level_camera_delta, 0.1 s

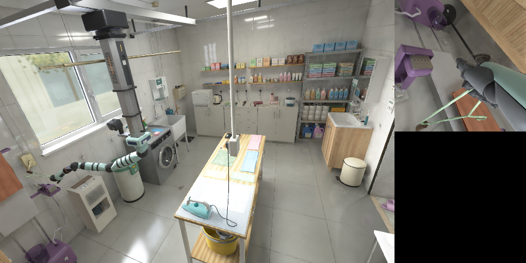R -1527 958 1431, -97 -3 22, -20 57 -80, 0, tips 59 98 79, 23 56 72, 5 53 76, -12 52 75, -29 49 70. Base. Camera 2083, -5 41 91, 99 11 0

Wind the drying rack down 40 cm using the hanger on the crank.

R498500502500500500500i500500500m500500500r500500500 B500500500
